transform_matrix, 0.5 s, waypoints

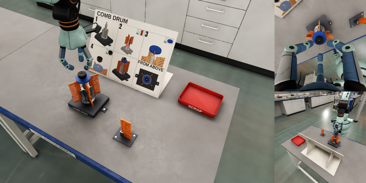R 499 173 229, -1 0 -100, -79 -62 1, 43, tips 0 -30 147, 26 15 147, -26 15 147. Base. Camera 163 -342 704, 55 41 -73, 60 -80 1
matrix: 0.618 -0.786 -0.006 0.499 -0.786 -0.618 -0.004 0.173 0.000 0.007 -1.000 0.229; gripper: 0.043; thumb: 0.000 -0.030 0.147; index: 0.026 0.015 0.147; middle: -0.026 0.015 0.147
base: 0.000 0.000 0.000

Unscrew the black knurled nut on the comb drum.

matrix: 0.537 -0.844 -0.001 0.500 -0.844 -0.537 -0.001 0.175 0.000 0.001 -1.000 0.178; gripper: 0.044; thumb: 0.000 -0.029 0.146
